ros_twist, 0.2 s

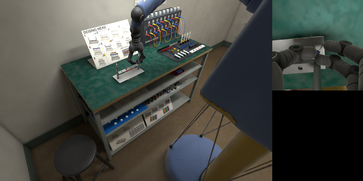R 715 124 852, -2 0 -100, -15 -99 0, 4, tips 0 -13 158, 15 20 159, -15 7 160. Base. Camera -54 722 1474, 58 -45 -68, -62 -79 -1

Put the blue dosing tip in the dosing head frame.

twist: {linear: {x: 0.001, y: 0.002, z: 0.026}, angular: {x: 0.00, y: 0.00, z: 0.00}}
gripper: {position: 0.001}
thumb: {thumb_x: 0.000, thumb_y: 0.000, thumb_z: 0.000}
index: {index_x: 0.000, index_y: 0.000, index_z: 0.000}
middle: {middle_x: 0.000, middle_y: 0.000, middle_z: 0.000}
cmd_vel: {linear: {x: 0.000, y: 0.000}, angular: {z: 0.00}}
